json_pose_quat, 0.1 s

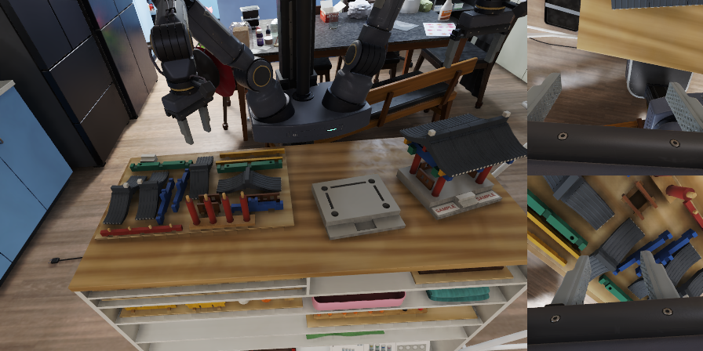R 419 -384 231, 0 1 -100, 71 -71 -1, 52. L 340 370 288, 0 0 -100, 0 -100 0, 110. Base. Camera 1066 -273 650, -73 5 -68, 14 99 -8
{"right": {"position": [0.419, -0.384, 0.231], "rotation": [0.004, -0.924, -0.381, 0.001], "gripper": 0.052}, "left": {"position": [0.340, 0.370, 0.288], "rotation": [0.001, 1.000, 0.000, -0.001], "gripper": 0.110}, "base": [0.000, 0.000, 0.000]}

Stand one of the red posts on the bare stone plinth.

{"right": {"position": [0.467, -0.404, 0.213], "rotation": [-0.002, -0.905, -0.425, -0.001], "gripper": 0.034}, "left": {"position": [0.340, 0.370, 0.287]}}
